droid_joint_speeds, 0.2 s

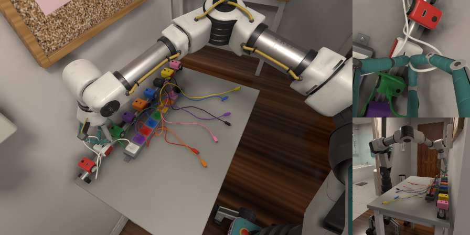R joints 109 18 -106 90 91 -69 77, 708 28 109, 24 9 -97, 97 -9 24, 0, tips 0 -10 197, 5 0 199, -1 4 198. Torso joints 277. Base. Camera 277 201 681, 32 -53 -79, -88 -47 -4

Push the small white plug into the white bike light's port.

[-0.02, -0.01, -0.01, -0.02, -0.02, 0.01, 0.00, 0.84, 0.000, 0.000, 0.000, 0.000, 0.000, 0.000, 0.000, 0.000, 0.000, 0.000, 0.000, 0.000, 0.00]
